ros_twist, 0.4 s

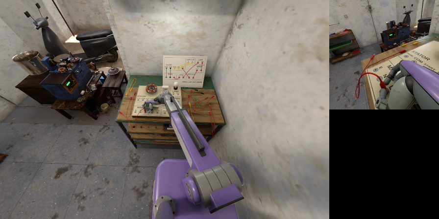R 529 353 918, -61 40 -68, 64 76 -12, 0, tips 19 35 104, 19 60 103, 7 33 70, -8 29 64, -17 31 56. Base. Head 2 55. Camera 29 175 1666, 58 2 -82, 4 -100 0

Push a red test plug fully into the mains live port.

twist: {linear: {x: 0.000, y: 0.000, z: 0.000}, angular: {x: 0.00, y: 0.00, z: 0.00}}
gripper: {position: 0.003}
thumb: {thumb_x: -0.001, thumb_y: -0.003, thumb_z: 0.000}
index: {index_x: -0.001, index_y: 0.007, index_z: 0.001}
middle: {middle_x: -0.001, middle_y: 0.004, middle_z: 0.031}
ring: {ring_x: 0.000, ring_y: 0.002, ring_z: 0.017}
little: {little_x: -0.002, little_y: 0.001, little_z: 0.025}
cmd_vel: {linear: {x: 0.000, y: 0.000}, angular: {z: 0.000}}
head: {pan: 0.00, tilt: 0.00}
